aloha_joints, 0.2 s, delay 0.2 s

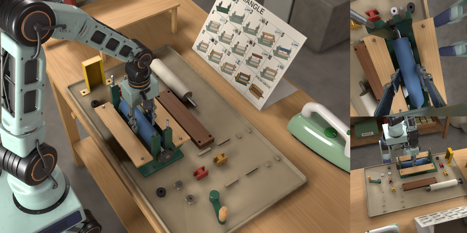R joints -24 12 -14 126 5 41 97, 392 72 109, 1 0 -100, -100 1 -1, 47. Torso joints 368. Base. Camera -9 -695 1112, 37 55 -75, 83 -56 0
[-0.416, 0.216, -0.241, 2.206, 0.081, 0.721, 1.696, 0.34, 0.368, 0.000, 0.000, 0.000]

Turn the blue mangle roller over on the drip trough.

[-0.418, 0.191, -0.243, 2.197, 0.074, 0.751, 1.701, 0.27, 0.368, 0.000, 0.000, 0.000]
